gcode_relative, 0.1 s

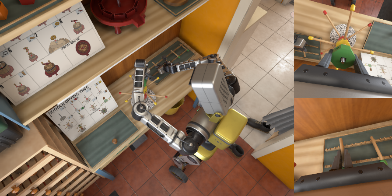R 606 -273 67, 75 -11 -65, -15 -99 0, 9. L 525 12 273, 0 0 -100, 20 98 0, 60. Base. Camera 41 527 1471, 29 -33 -90, -78 -62 -2

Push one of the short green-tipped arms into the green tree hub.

T1 G91 G1 X-9.0 Y9.8 Z21.2 A0.0 B0.0 C2.0 S0.0
T2 G91 G1 X0.0 Y0.0 Z0.0 A0.0 B0.0 C0.0 S49.6
